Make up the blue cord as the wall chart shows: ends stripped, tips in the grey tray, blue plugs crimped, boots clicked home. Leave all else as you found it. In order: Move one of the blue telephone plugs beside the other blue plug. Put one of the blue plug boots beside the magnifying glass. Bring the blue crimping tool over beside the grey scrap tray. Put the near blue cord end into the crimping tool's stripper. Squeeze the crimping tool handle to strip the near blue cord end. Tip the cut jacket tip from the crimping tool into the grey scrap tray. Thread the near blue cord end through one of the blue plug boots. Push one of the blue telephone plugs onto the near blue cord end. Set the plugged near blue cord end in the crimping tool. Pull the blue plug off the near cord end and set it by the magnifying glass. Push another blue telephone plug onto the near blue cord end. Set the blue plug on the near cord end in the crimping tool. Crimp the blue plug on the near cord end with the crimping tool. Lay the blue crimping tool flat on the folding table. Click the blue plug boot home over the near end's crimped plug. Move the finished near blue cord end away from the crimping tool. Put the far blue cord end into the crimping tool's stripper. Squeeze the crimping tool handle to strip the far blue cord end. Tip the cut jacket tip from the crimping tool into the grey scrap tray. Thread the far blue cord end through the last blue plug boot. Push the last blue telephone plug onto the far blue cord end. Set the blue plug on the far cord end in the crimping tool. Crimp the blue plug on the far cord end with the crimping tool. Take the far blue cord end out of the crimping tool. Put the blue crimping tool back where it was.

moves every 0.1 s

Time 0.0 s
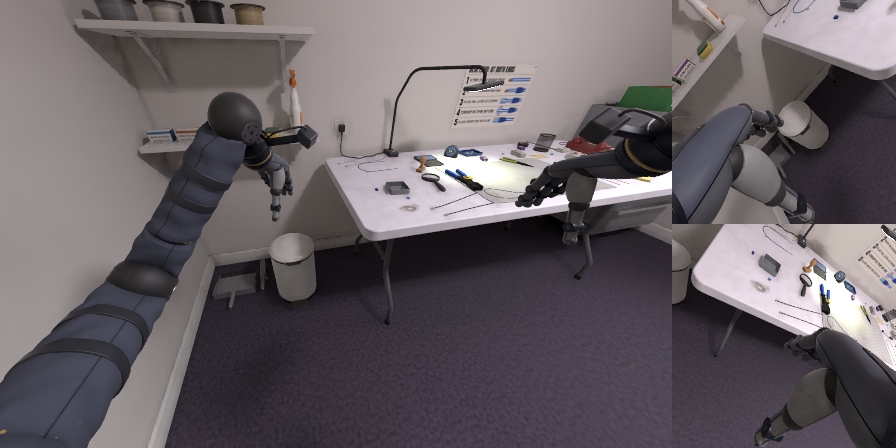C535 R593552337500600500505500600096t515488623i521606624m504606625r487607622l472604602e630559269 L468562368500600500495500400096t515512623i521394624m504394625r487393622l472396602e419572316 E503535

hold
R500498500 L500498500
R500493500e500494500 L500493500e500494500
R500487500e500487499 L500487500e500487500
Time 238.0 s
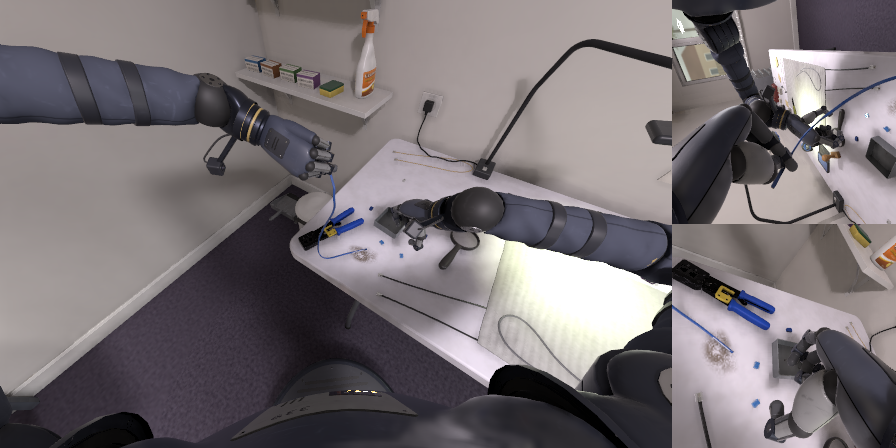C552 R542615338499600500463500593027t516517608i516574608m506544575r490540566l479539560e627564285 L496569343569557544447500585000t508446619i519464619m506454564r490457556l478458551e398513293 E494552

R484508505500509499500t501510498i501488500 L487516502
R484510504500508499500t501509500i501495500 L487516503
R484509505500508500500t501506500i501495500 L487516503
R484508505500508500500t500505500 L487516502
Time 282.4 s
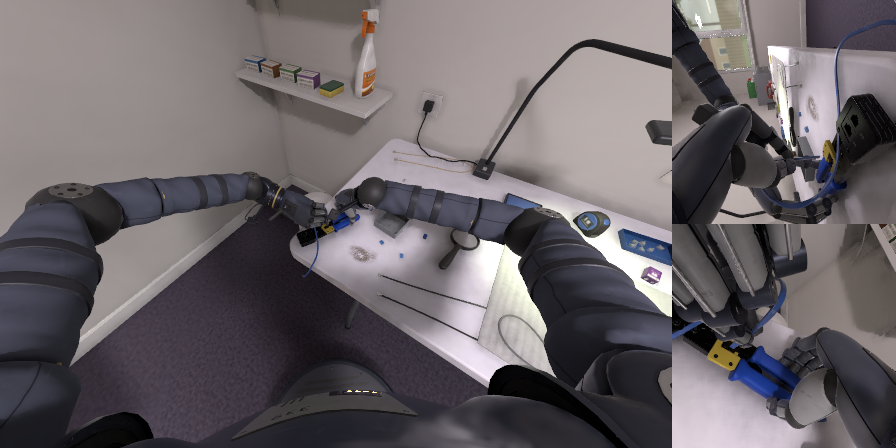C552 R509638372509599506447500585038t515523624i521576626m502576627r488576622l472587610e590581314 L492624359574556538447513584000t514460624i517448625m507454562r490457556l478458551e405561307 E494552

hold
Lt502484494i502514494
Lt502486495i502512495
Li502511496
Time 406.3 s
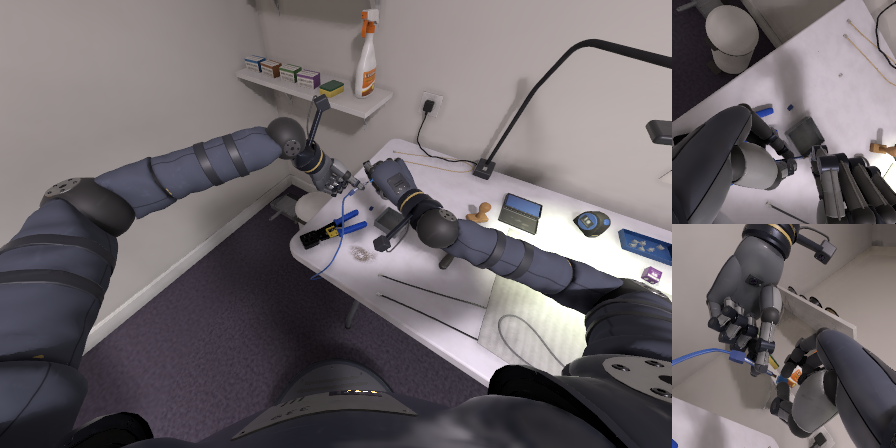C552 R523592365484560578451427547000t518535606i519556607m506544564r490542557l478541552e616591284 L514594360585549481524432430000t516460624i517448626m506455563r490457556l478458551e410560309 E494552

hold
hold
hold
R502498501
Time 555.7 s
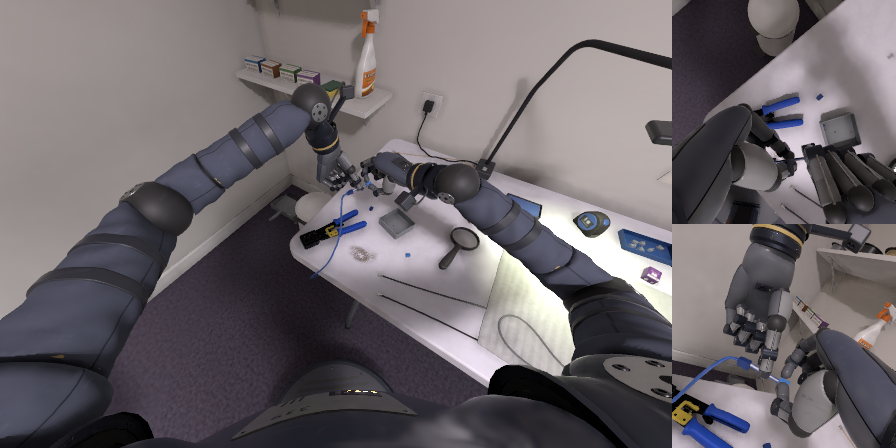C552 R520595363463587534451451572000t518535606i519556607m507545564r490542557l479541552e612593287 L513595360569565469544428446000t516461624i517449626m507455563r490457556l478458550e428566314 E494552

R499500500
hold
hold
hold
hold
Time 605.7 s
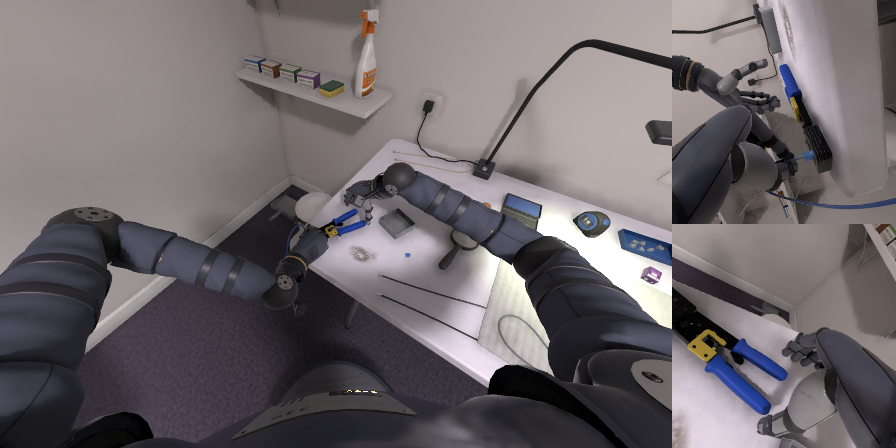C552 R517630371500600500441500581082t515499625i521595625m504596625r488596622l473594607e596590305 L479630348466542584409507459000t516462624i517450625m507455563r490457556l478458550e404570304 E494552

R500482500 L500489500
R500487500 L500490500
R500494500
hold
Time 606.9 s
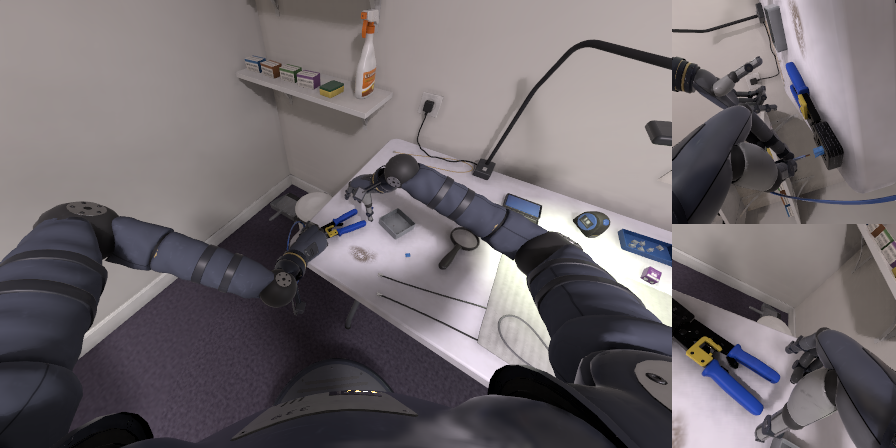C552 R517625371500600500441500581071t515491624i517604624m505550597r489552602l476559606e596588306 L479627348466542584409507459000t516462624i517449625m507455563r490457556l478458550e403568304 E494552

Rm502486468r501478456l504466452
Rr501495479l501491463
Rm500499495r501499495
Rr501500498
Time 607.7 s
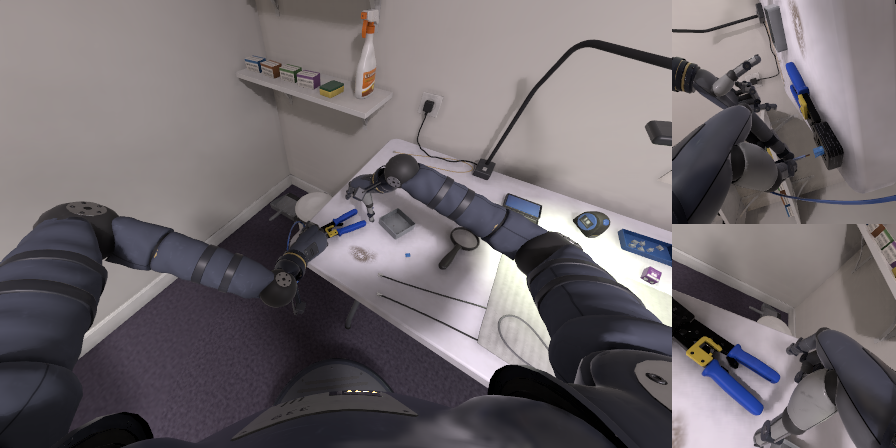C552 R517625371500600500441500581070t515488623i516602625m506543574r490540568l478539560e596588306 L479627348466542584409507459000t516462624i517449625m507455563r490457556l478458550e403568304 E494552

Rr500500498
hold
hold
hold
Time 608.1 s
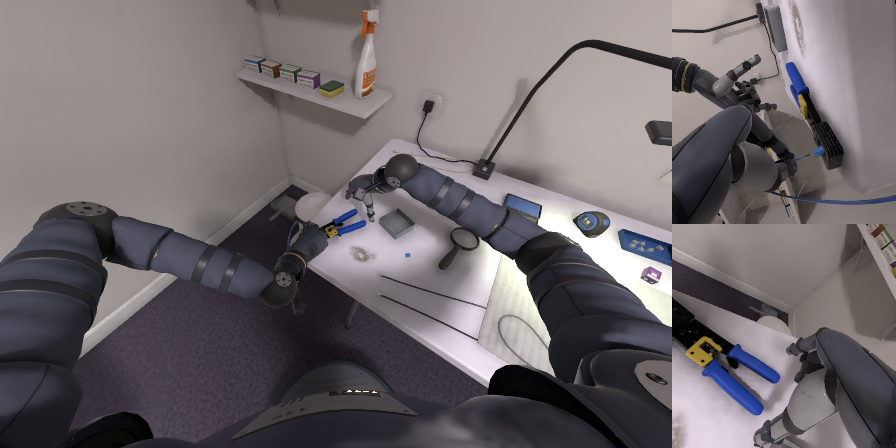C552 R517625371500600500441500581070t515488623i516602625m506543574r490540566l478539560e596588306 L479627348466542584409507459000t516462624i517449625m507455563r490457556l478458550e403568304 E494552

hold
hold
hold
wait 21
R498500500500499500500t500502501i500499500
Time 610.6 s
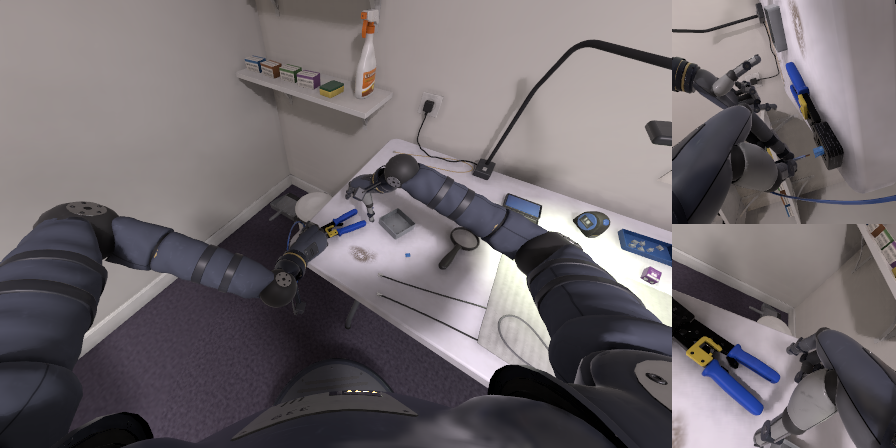C552 R517625371500600500441500581070t515488623i516603625m506543574r490540566l478539560e596588306 L479627348466542584409507459000t516462624i517449625m507455563r490457556l478458550e403568304 E494552

R491500502502493500500t500515502i500491501
R484500505505487499500t500517501i499489500
R480500506506485499500t500513500 L500500500
R479500506507485499500t500510500i500497498
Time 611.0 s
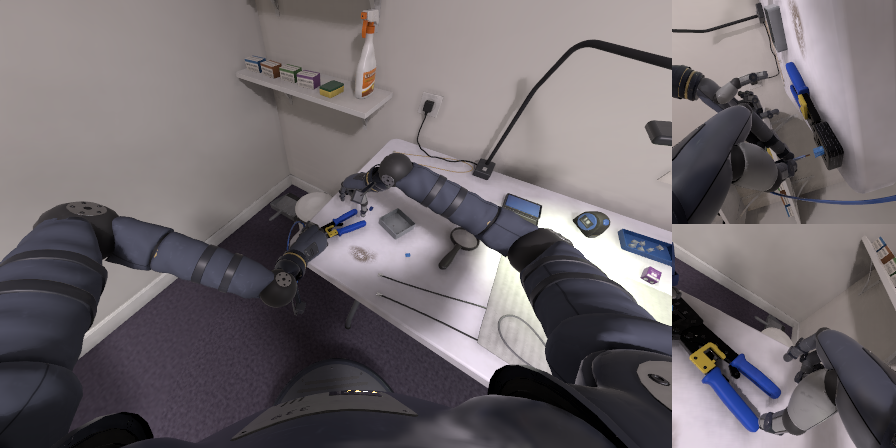C552 R511625373501600506429497570047t515504624i515590626m506543574r490540566l478539560e593588308 L479627348466542584409507459000t516462624i517449625m507455563r490457556l478458550e403568304 E494552

R480501506507484499500t500514500i500492499
R480501506506484499500t500513500i500488500
R480501506506484499500t500510500i500488500
R480502506507484499500t500509500i500488500
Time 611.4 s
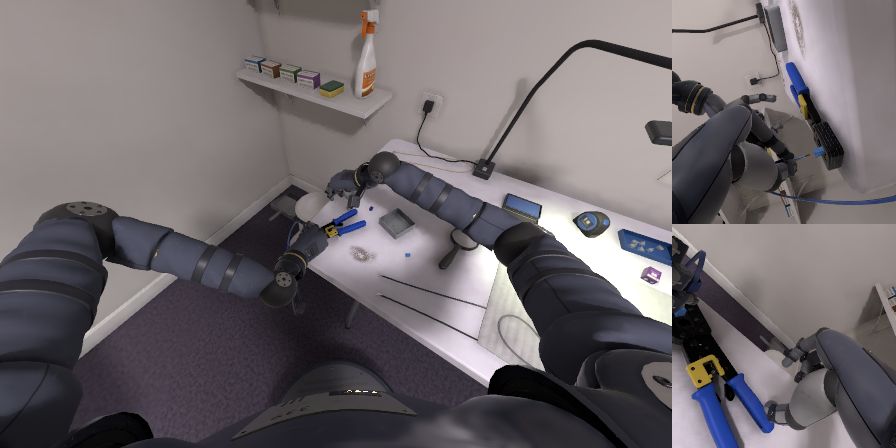C552 R502626376500599516414492551027t515518624i515578625m506543574r490540566l478539560e587588311 L479627348466542584409507459000t516462624i517449625m507455563r490457556l478458550e403568304 E494552

R481503506507484499500t500508500i500488500
R481503506506485499500t500509500i500488500
R481505506506485499500t500510500i500489500
R481507505506484498500t500509498i501490498m500500499r500500499l501501499
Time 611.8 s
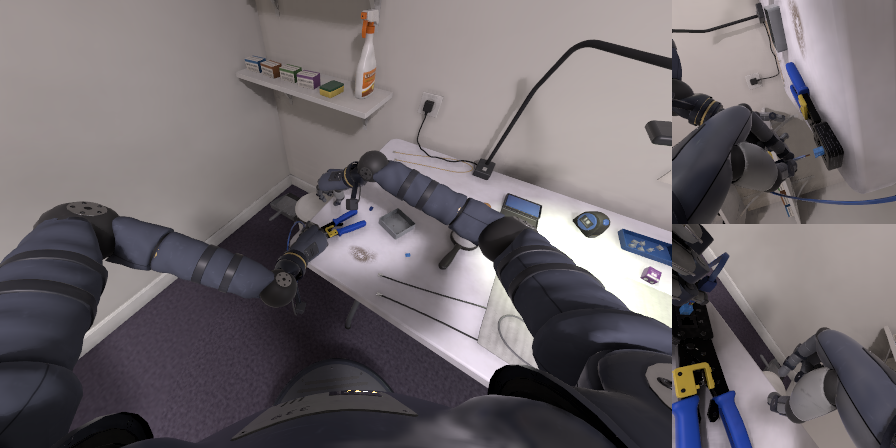C552 R494627379497597525405490528009t515529625i515564626m506543574r490540566l478539560e581588314 L479627348466542584409507459000t516462624i517449625m507455563r490457556l478458550e403568304 E494552

R482508505507484499500t500501500i500497500m500500501r499500500l501500500
R484510505507484499500t500506498i501493498m500501500r500500499
R488514504506484499500t502518494i503482493m500500497r500501498l500500498
R492516502506485499500t500502499i500498499m500501500r501500500l500501500
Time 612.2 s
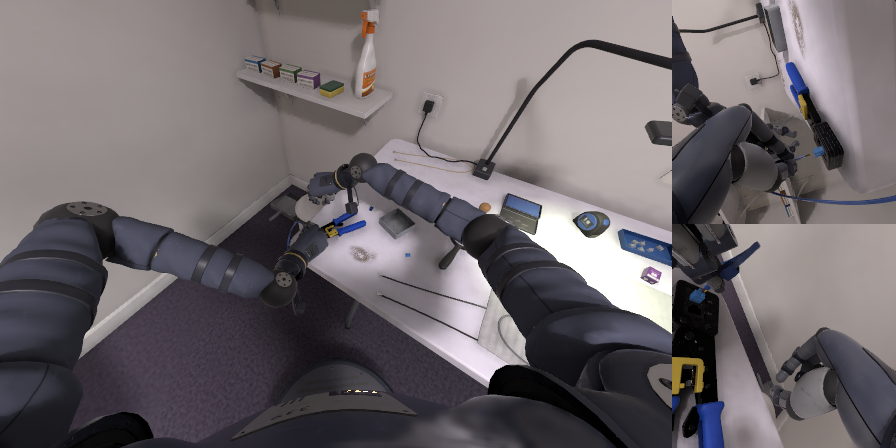C552 R487632382492594533400491503000t516540622i517552623m506544573r490540565l479539559e574589316 L479627348466542584409507459000t516462624i517449625m507455563r490457556l478458550e403568304 E494552

R496511501504491499500t501506498i501495498m500500499r500500499l500501499
Rt499493502i498509503m500500502r500500501l500500501
hold
Ri499507502 Lt500489496
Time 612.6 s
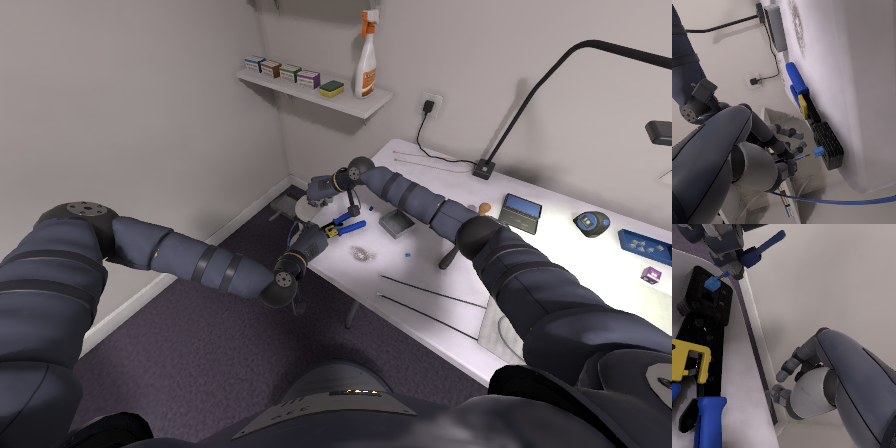C552 R485635382491593535400492495000t515535623i516558625m506544574r490540565l479539559e572590316 L479627348466542584409507459000t516462624i517449625m507455563r490457556l478458550e403568304 E494552

Rt500498501r500500501
L500502500
L500504500
L500504499
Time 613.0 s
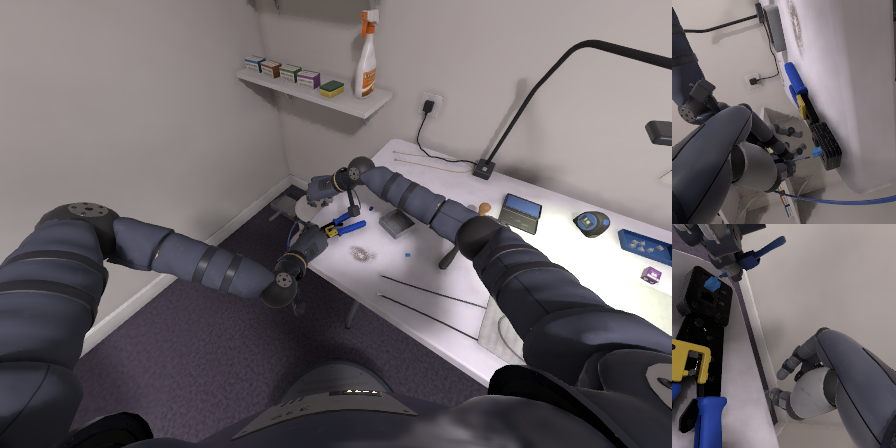C552 R486635382491593535400492495003t515533624i516560625m506544574r490540566l479539559e572590316 L479628348466542584409507459000t514461624i517449625m507455563r490457556l478458550e403569304 E494552

L500504499t503489496i501508497
L500504500
L500503500
hold
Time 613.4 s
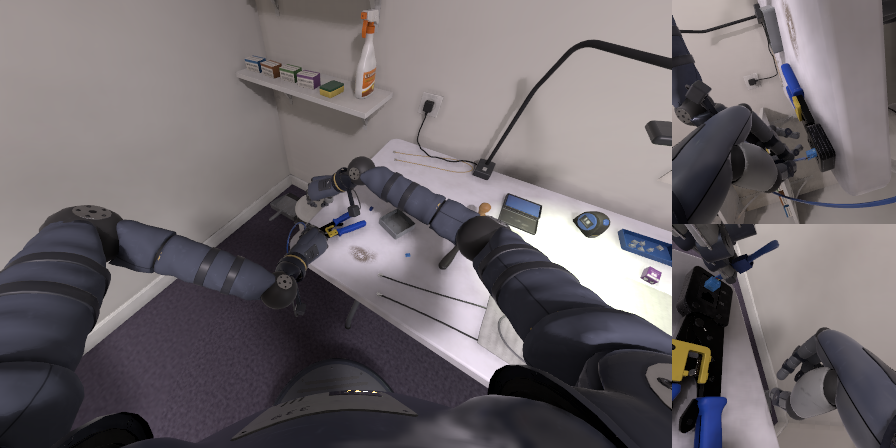C552 R486635382491593535400492495003t515533624i516560625m506544574r490540566l479539559e572590316 L479630348466542584409507459000t514462624i517450625m507455563r490457556l478458550e404570304 E494552

hold
hold
L500499500
L500498500
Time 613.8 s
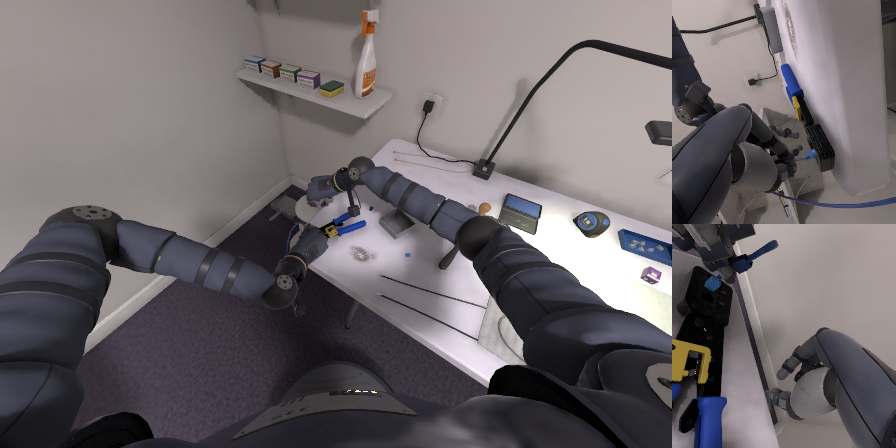C552 R486635382491593535400492495003t515533624i516560625m506544574r490540566l479539559e572590316 L479630348466542584409507459000t514462624i517450625m507455563r490457556l478458550e404570304 E494552

L500497500
L500497500
L500498500
L500498500
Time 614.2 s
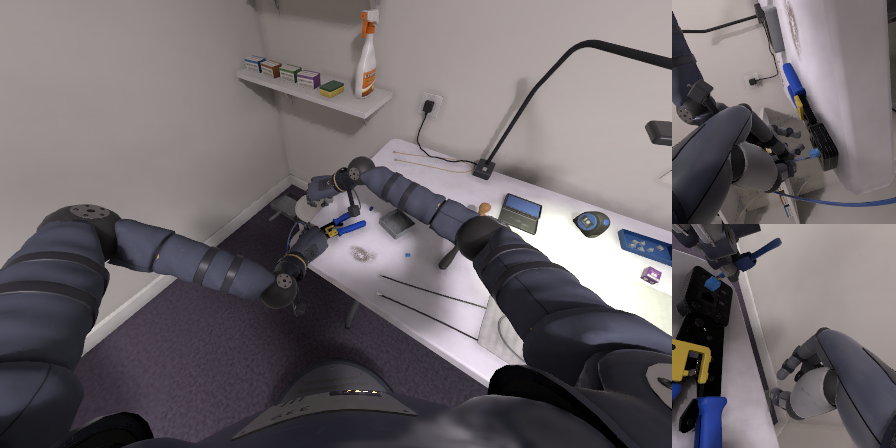C552 R486635382491593535400492495003t515533624i516560625m506544574r490540566l479539559e572590316 L479629348466542584409507459000t514462624i517450625m507455563r490457556l478458550e403569304 E494552

L501497500
L501497500
hold
hold
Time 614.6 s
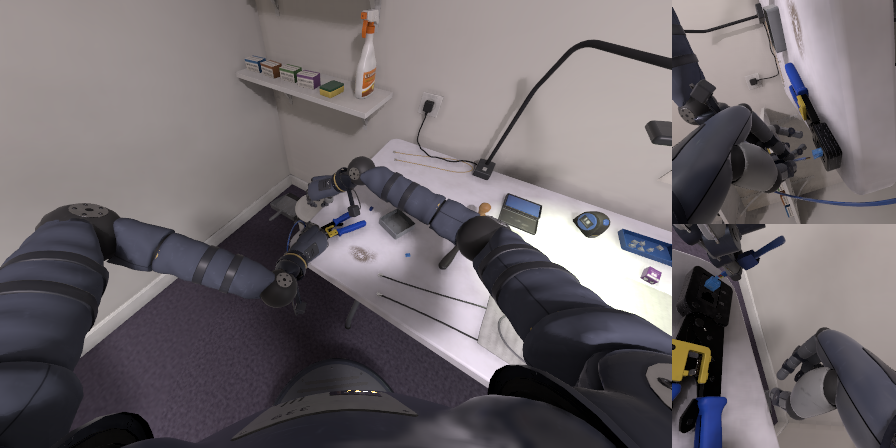C552 R486635382491593535400492495003t515533624i516560625m506544574r490540566l479539559e572590316 L479628348466542584409507459000t514462624i517450625m507455563r490457556l478458550e403569304 E494552

hold
L500500500500500499500
L500499499503500495500
L499499499505500491500e495508495
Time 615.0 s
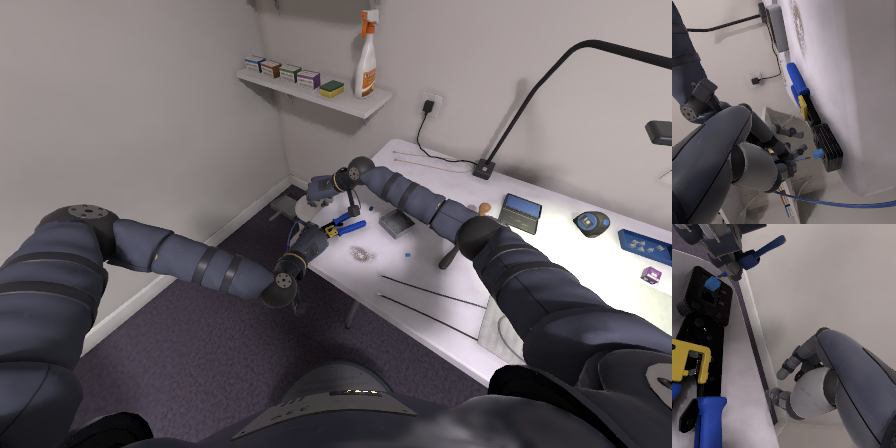C552 R485635382491593535400492495003t515533624i516560625m506544574r490540566l479539559e572590316 L479628348467541585409511460000t514462624i517450625m507455563r490457556l478458550e403570303 E494552

L499501500504500493500
L500503500
R500500500
hold
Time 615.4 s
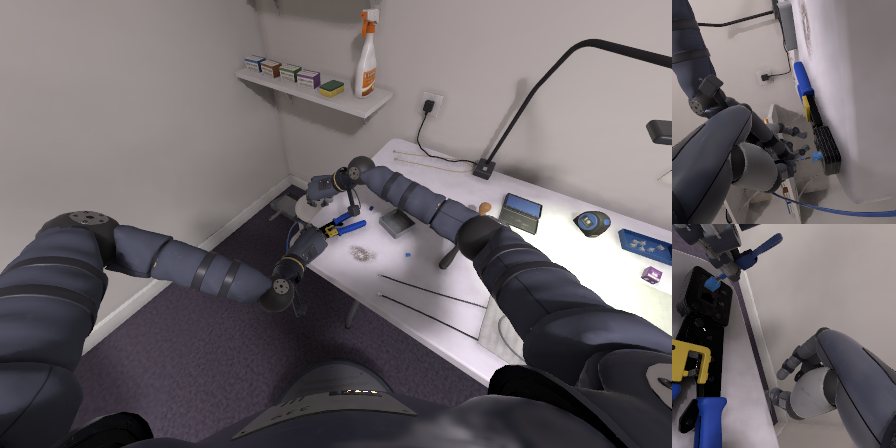C552 R485634382491593535400492495003t515533624i516560625m506544574r490540566l479539559e572589316 L479628348470540586410518460000t514462624i517450625m507455563r490457556l478458550e402571303 E494552

hold
L500500500
hold
L501501500
L500502500
L500503500t504488496i501506498
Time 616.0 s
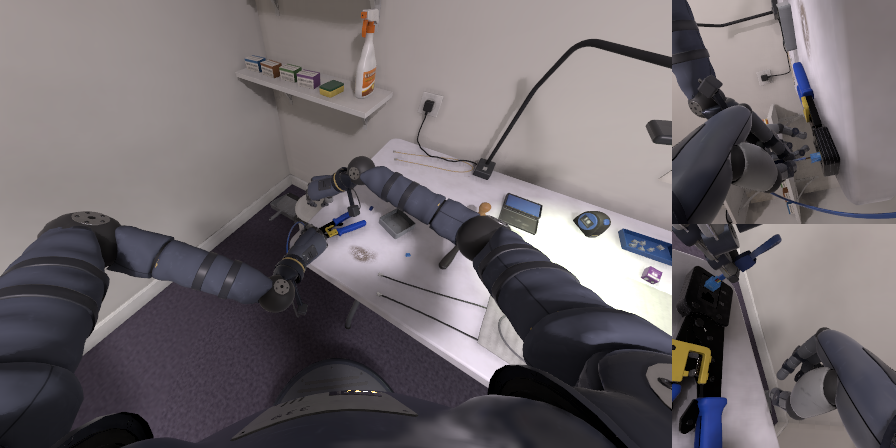C552 R485634382491593535400492495003t515533624i516560625m506544574r490540566l479539559e572589316 L479628348470540586410518460000t514462624i517450625m507455563r490457556l478458550e402572303 E494552

L500503500
hold
hold
hold
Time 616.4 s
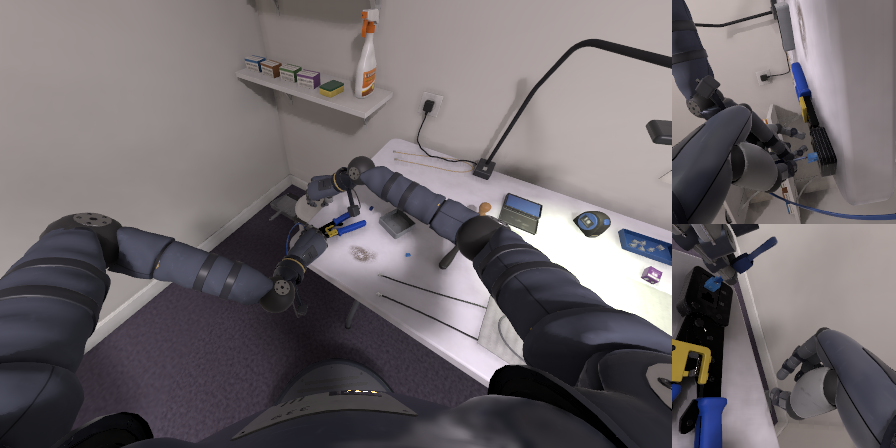C552 R485634382491593535400492495003t515533624i516560625m506544574r490540566l479539559e572589316 L479629348469540586410518460000t515462624i517450625m507455563r490457556l478458550e402572302 E494552

L500500499
L499501499
hold
L500502500
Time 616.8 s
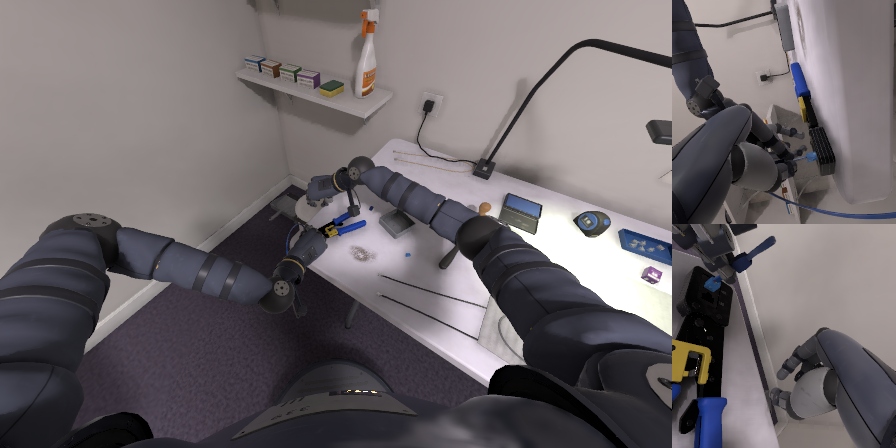C552 R485634382491593535400492495003t515533624i516560625m506544574r490540566l479539559e572589316 L479629348470540586410518460000t515462624i517450625m507455563r490457556l478458550e402572302 E494552

L500502500
L500502500
hold
hold
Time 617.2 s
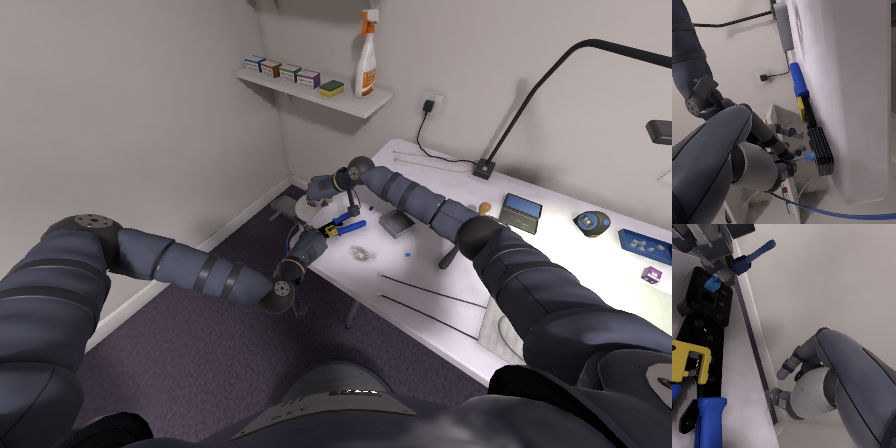C552 R485634382491593535400492495003t515533624i516560625m506544574r490540566l479539559e572589316 L479630348469540586410518460000t515462624i517450625m507455563r490457556l478458550e402573302 E494552

hold
hold
L500499500
L500498500
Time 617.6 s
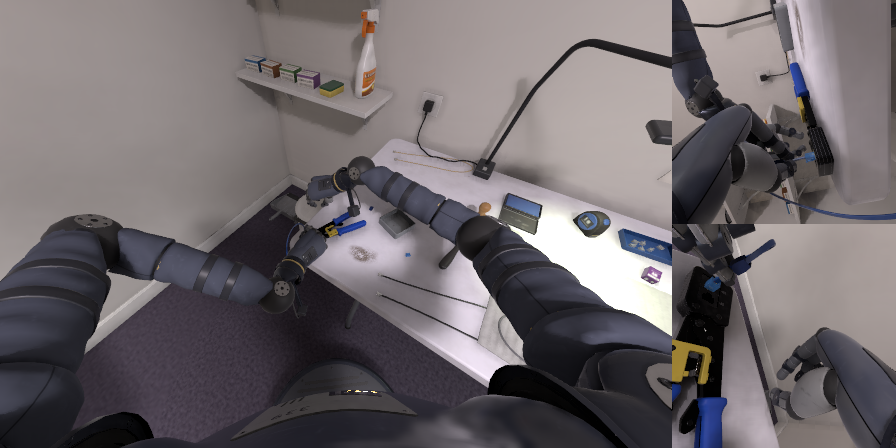C552 R485634382491593535400492495003t515533624i516560625m506544574r490540566l479539559e572589316 L479630348469540586410518460000t515462624i517449625m507455563r490457556l478458550e402573302 E494552

hold
L499499500
hold
L499500500
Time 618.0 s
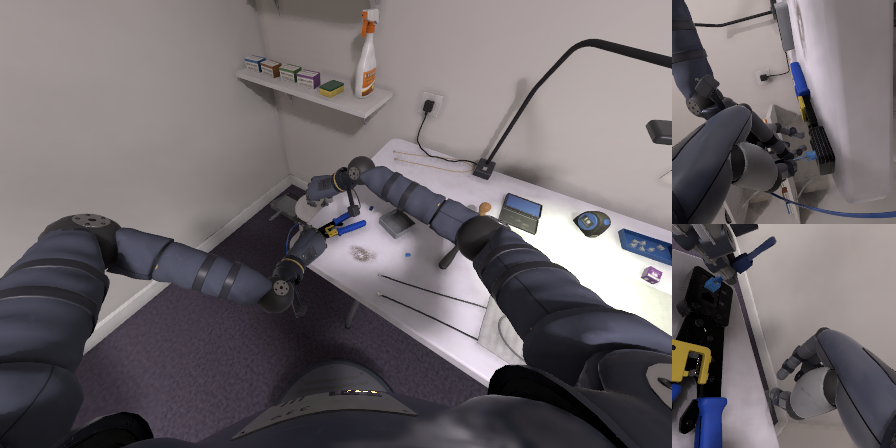C552 R485634382491593535400492495003t515533624i516560625m506544574r490540566l479539559e572589316 L479629348470540586410518460000t515462624i517450625m507455563r490457556l478458550e402572302 E494552

hold
hold
hold
L499500500
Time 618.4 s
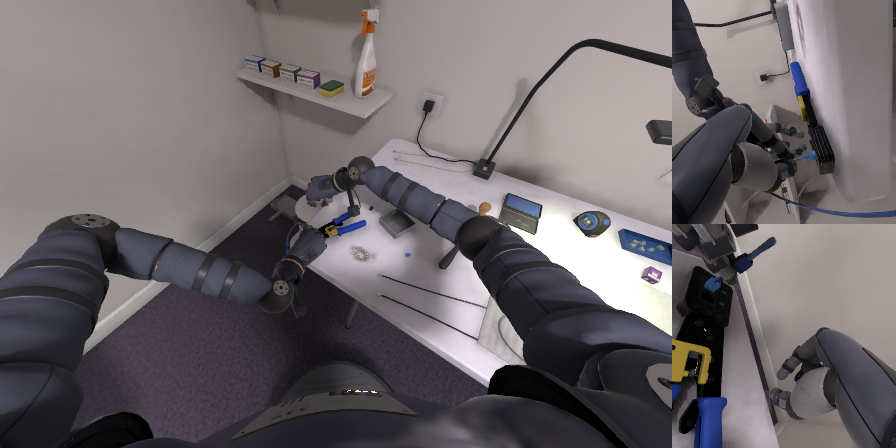C552 R485634382491593535400492495003t515533624i516560625m506544574r490540566l479539559e572589316 L479630348470540586410518460000t515462624i517450625m507455563r490457556l478458550e402572302 E494552

L499500501
L499500501
hold
hold
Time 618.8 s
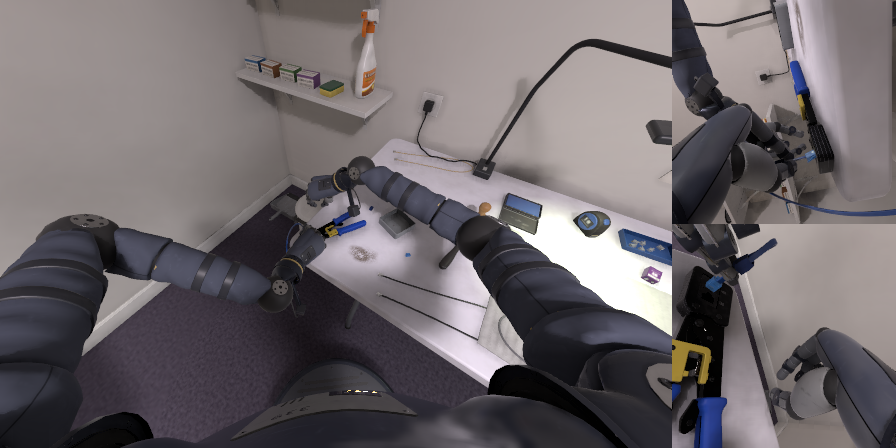C552 R485634382491593535400492495003t515533624i516560625m506544574r490540566l479539559e572589316 L478630348470540586410518460000t515462624i517450625m507455563r490457556l478458550e401572302 E494552

hold
L499500500
L499500499
L499500499
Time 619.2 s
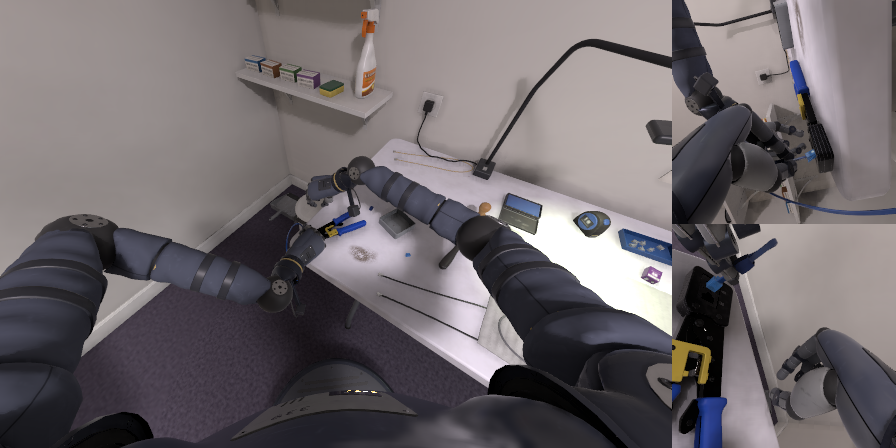C552 R485634382491593535400492495003t515533624i516560625m506544574r490540566l479539559e572589316 L478630348470540586410518460000t515462624i517450625m507455563r490457556l478458550e401572302 E494552

L499500499
hold
hold
hold
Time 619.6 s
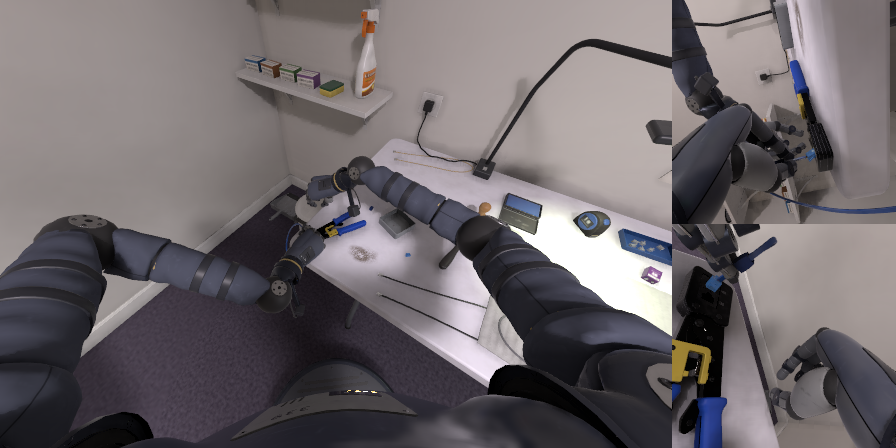C552 R485634382491593535400492495003t515533624i516560625m506544574r490540566l479539559e572589316 L478630348470540586410518460000t515462624i517450625m507455563r490457556l478458550e401572302 E494552

L501500500498500504500
L502500501496500507500
L503500501495500509500e509488509
L503500501495500509500
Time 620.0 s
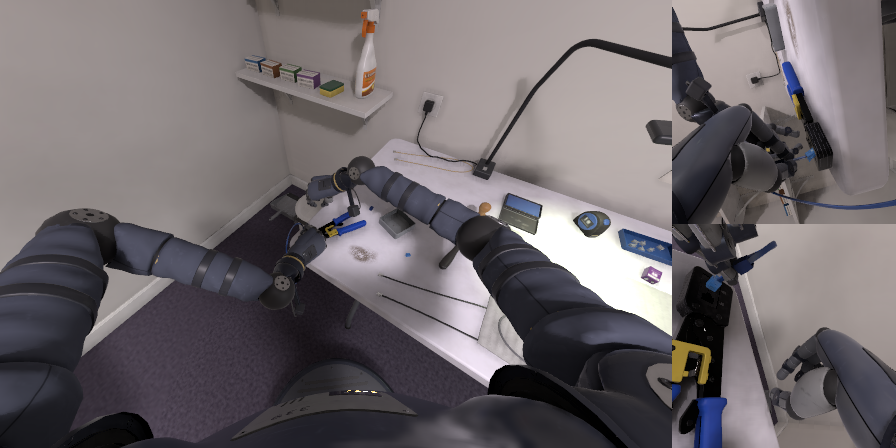C552 R485634382491593535400492495003t515533624i516560625m506544574r490540566l479539559e572589316 L478630348466542584409508459000t516462624i517450625m507455563r490457556l478458550e403570304 E494552

L502500500497500506500
hold
hold
Lt502488496
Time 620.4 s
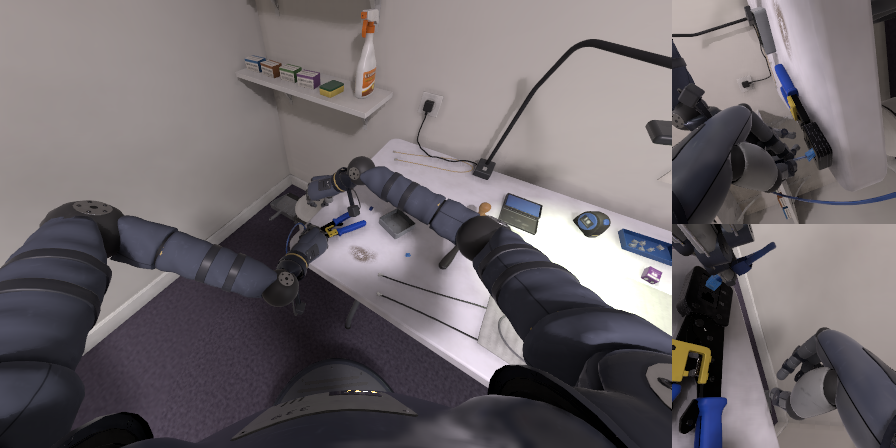C552 R485635382491593535400492495003t515533624i516560625m506544574r490540566l479539559e572589316 L479630348464542583409502459000t516462624i517450625m507455563r490457556l478458550e405568305 E494552

hold
hold
hold
L500500500500500499500
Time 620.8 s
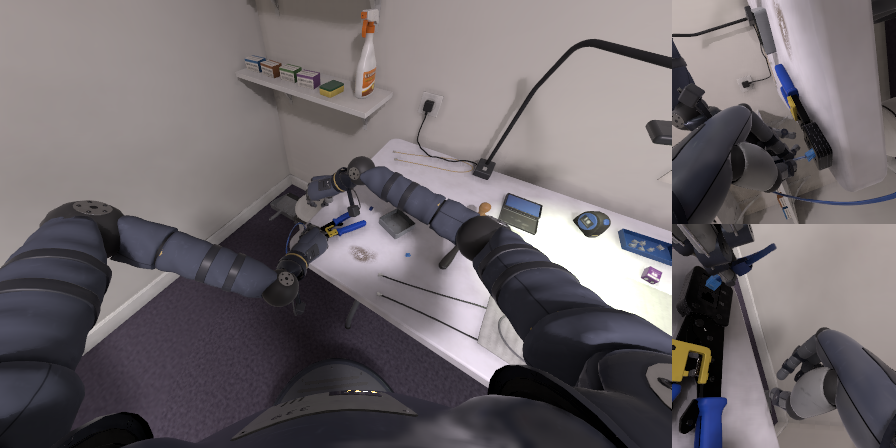C552 R485635382491593535400492495003t515533624i516560625m506544574r490540566l479539559e572589316 L479630348464542583409502459000t515461624i517449625m507455563r490457556l478458550e405568305 E494552

L500500500501500498500
L500500500502500497500
L500501500502500496500
L500501500502500496500
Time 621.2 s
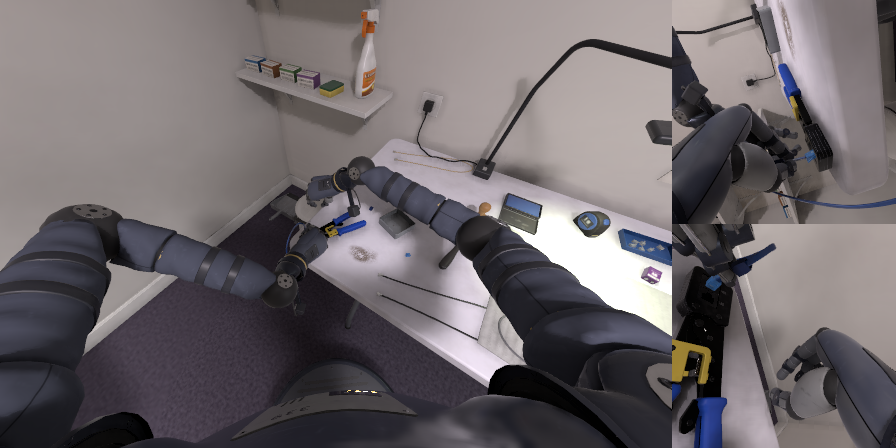C552 R485635382491593535400492495003t515533624i516560625m506544574r490540566l479539559e572589316 L479630348466542584409507459000t515461624i517449625m507455563r490457556l478458550e404570304 E494552

hold
hold
hold
hold
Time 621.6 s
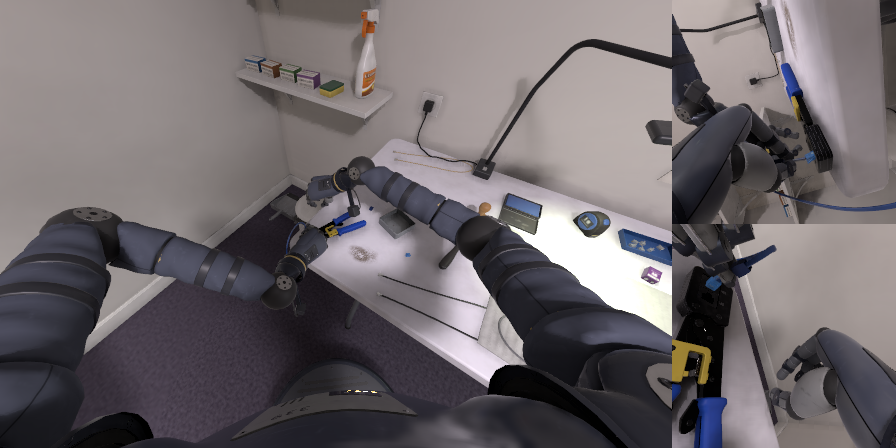C552 R485635382491593535400492495003t515533624i516560625m506544574r490540566l479539559e572589316 L479630349466541585409509459000t514461624i517449625m507455563r490457556l478458550e403570304 E494552

hold
L501500500
L502500500
L502500501
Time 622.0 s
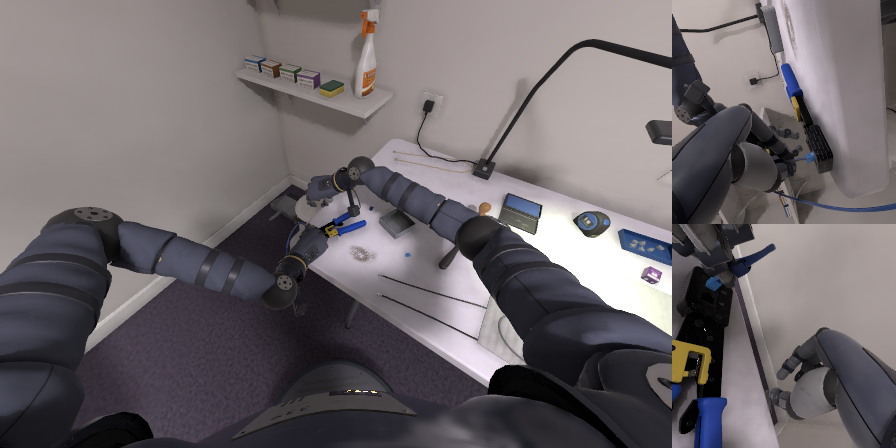C552 R485635382491593535400492495003t515533624i516560625m506544574r490540566l479539559e572589316 L479630349466541585409509459000t514461624i517449625m507455563r490457556l478458550e404570304 E494552

L502500501
hold
hold
hold
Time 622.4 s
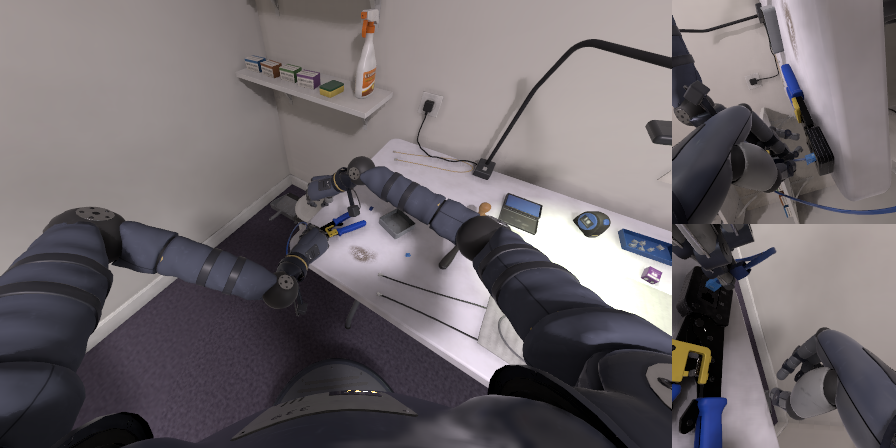C552 R485635382491593535400492495003t515533624i516560625m506544574r490540566l479539559e572589316 L480630349466541585409509459000t514461624i517449625m507455563r490457556l478458550e404571304 E494552

hold
hold
hold
hold
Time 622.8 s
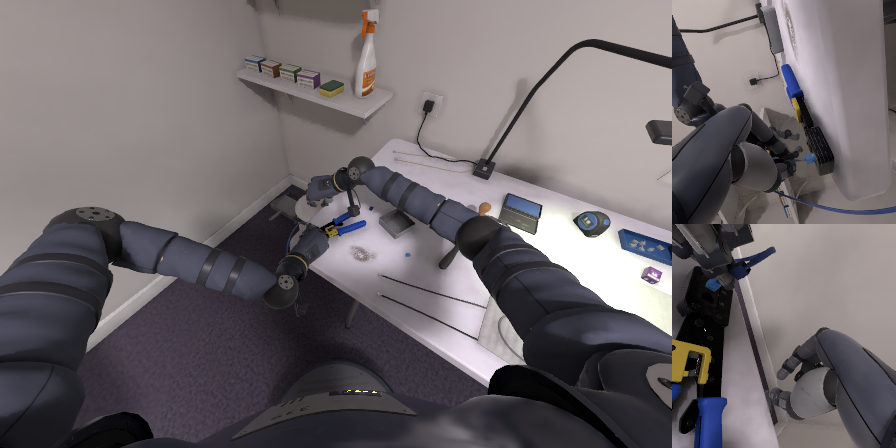C552 R485635382491593535400492495003t515533624i516560625m506544574r490540566l479539559e572589316 L480630349466541585409509459000t514461624i517449625m507455563r490457556l478458550e404571304 E494552

hold
hold
hold
hold
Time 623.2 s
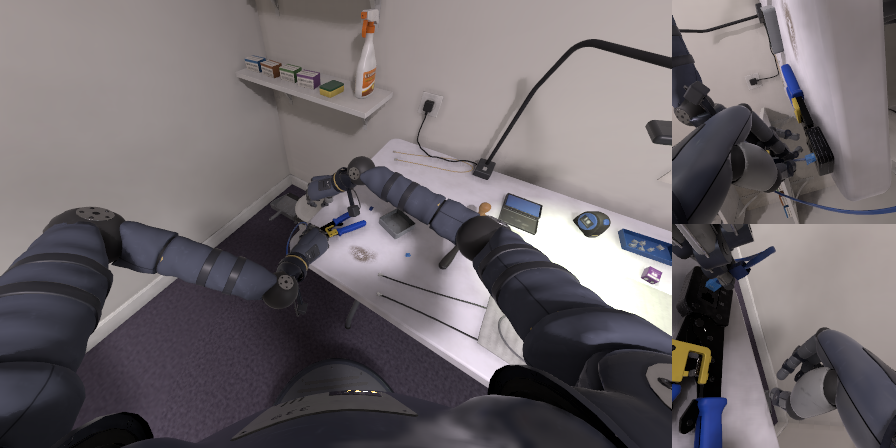C552 R485635382491593535400492495003t515533624i516560625m506544574r490540566l479539559e572589316 L480630349466541585409509460000t514461624i517449625m507455563r490457556l478458550e404571304 E494552

hold
hold
hold
hold
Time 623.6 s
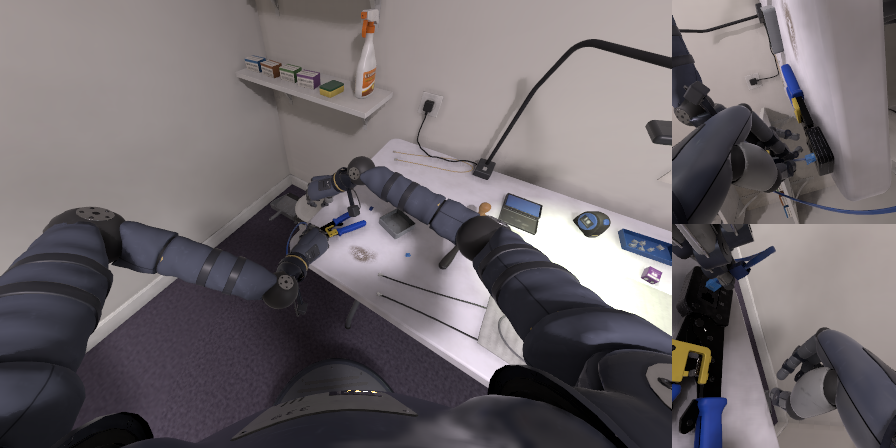C552 R485635382491593535400492495003t515533624i516560625m506544574r490540566l479539559e572589316 L480630349466541585409509460000t514461624i517449625m507455563r490457556l478458550e404571304 E494552

Lt504489497
hold
hold
hold
